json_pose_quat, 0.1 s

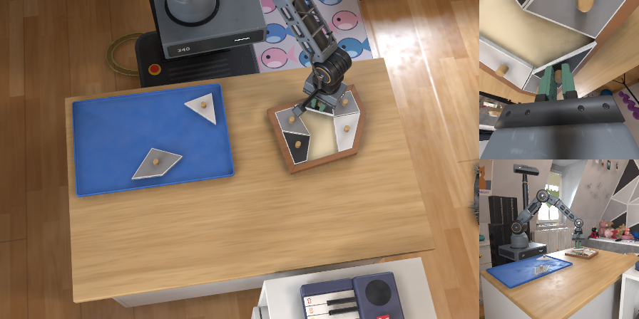R 448 272 51, 0 -1 -100, -72 -70 0, 13. Camera 1092 -88 1420, -36 8 -93, 20 98 1
{"arm": {"position": [0.448, 0.272, 0.051], "rotation": [0.003, 0.922, -0.388, 0.001], "gripper": 0.013}}

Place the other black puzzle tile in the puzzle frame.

{"arm": {"position": [0.447, 0.273, 0.046], "rotation": [0.002, 0.920, -0.392, 0.001], "gripper": 0.000}}
